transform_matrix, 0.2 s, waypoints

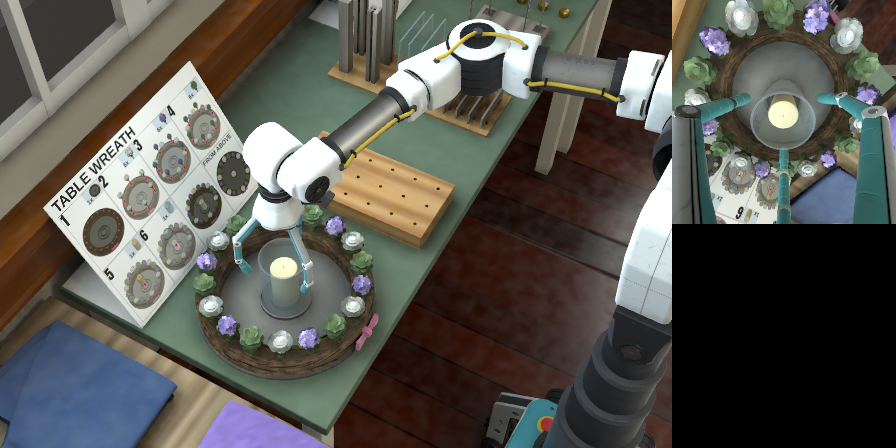R 597 179 899, 0 1 -100, -18 98 1, 113, tips 0 -63 199, 55 32 199, -54 31 200. Base. Camera -1 936 2229, 33 -52 -78, -85 -53 -1
matrix: -0.985 -0.175 0.001 0.597 -0.175 0.984 0.006 0.179 -0.002 0.006 -1.000 0.899; gripper: 0.113; thumb: 0.000 -0.063 0.199; index: 0.055 0.032 0.199; middle: -0.054 0.031 0.200
base: 0.000 0.000 0.000

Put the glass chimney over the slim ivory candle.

matrix: -0.985 -0.175 -0.001 0.597 -0.175 0.985 0.005 0.180 0.000 0.005 -1.000 0.989; gripper: 0.114; middle: -0.054 0.032 0.200
